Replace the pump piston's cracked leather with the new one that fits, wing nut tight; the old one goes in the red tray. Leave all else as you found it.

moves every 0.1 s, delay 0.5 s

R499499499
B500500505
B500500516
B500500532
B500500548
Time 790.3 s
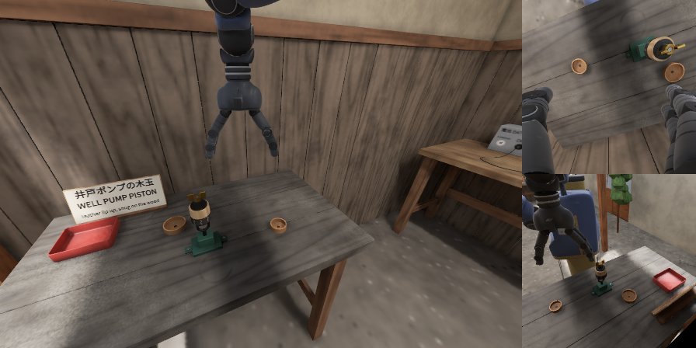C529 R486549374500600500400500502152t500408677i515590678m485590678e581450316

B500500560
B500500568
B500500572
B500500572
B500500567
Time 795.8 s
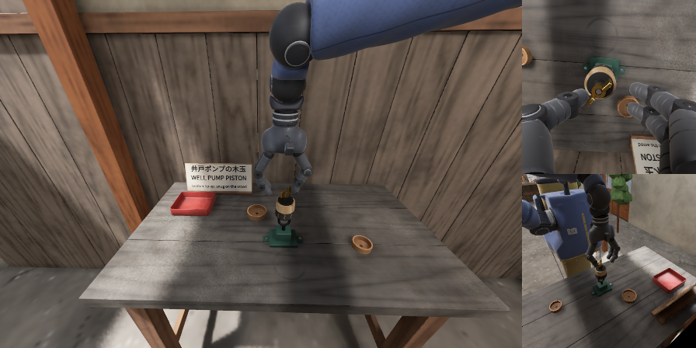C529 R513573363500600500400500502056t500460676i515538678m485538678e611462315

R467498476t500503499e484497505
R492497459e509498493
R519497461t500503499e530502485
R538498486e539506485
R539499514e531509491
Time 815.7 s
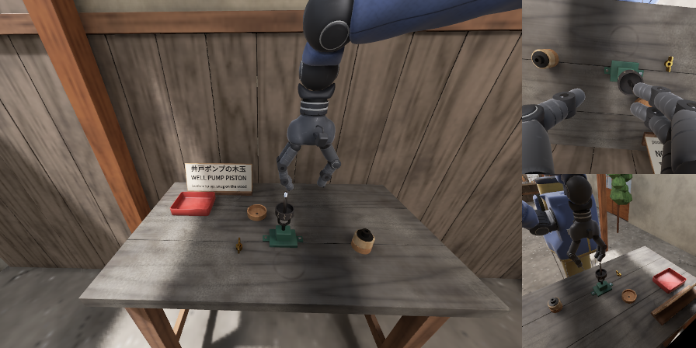C529 R524567360501600500400501502067t500454676i515544678m485543678e619461308

R499526499t500505500i500495499m500495500e504516513
R499514499t500505500i500495500m500495500e503510507
Rt500506500i500495500m500495500
Rt500505500i500495500m500495500
Rt500501500i500495500m500495500
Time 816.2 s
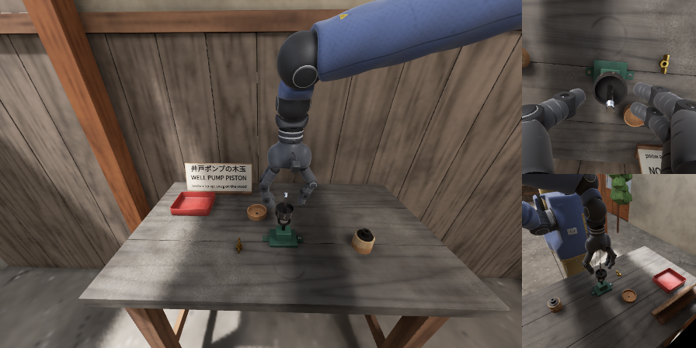C529 R517586361501600500400501502062t500457677i515542678m485541678e614468320

Rt500504499i500497499m500497499
Rt500511497i500493498m500493498
Rt500519495i500489497m500489497
Rt500519495i500487497m500487497
R499499499t500518495i500486497m500486497
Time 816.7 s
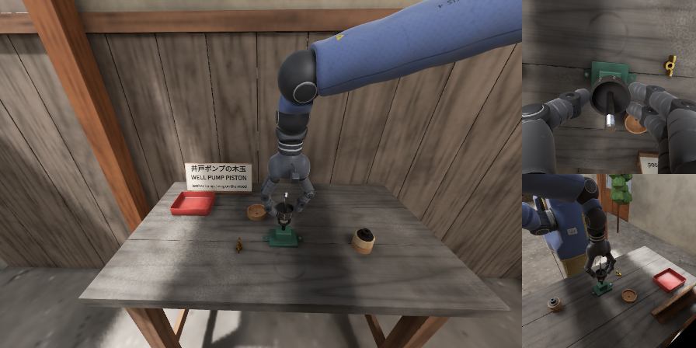C529 R517589361500600500400500502051t500462677i515535678m485535678e615470321

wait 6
R499493499
R499485498
R499471498
R499459499e501484482
R498452499e500480479
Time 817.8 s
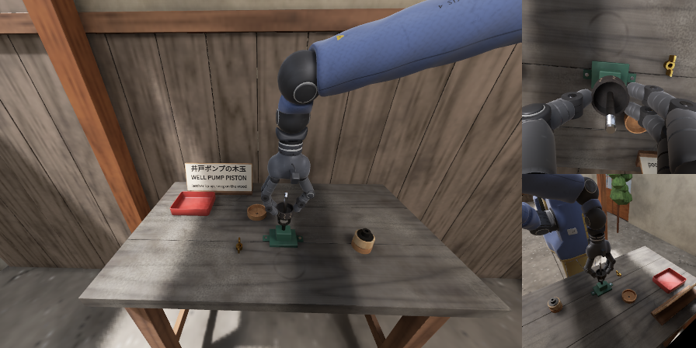C529 R517590361500600500400500502045t500466676i515533678m485533678e615470321

R497453499e497480481
R492464502e492485489
R484478507e484491500
R470490515499501500500e471495513
R457497521e459497521
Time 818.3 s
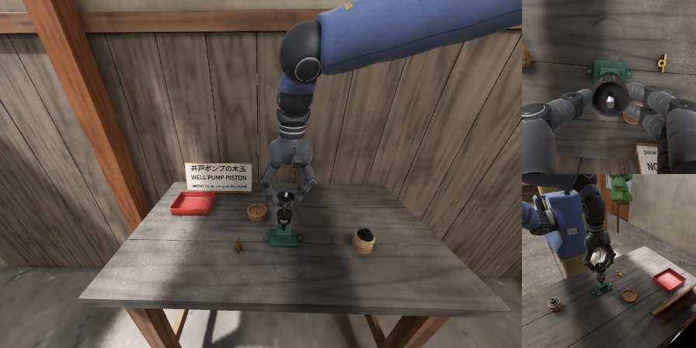C529 R517574361500600501400500502045t500466676i515533678m485533678e615464314

R450503523e453500525
R449506524
R450511523
R452516523501501500500
R453521523e455513526
